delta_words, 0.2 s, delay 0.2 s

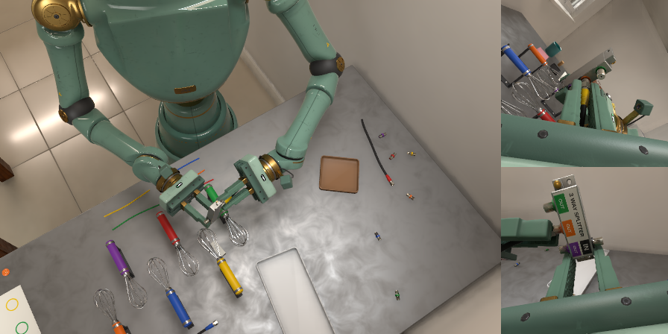R -99 1113 355, 75 1 -67, -65 -19 -73, 25. L -65 1081 384, -77 -3 -64, -47 -66 59, 11. Base. Camera 1337, 0 92 40, 100 0 0

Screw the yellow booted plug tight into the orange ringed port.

R right 1 tipaway 0 close 25 L right 1 down 1 near 1 tipnear 35 ccw 10 tipright 39 close 3
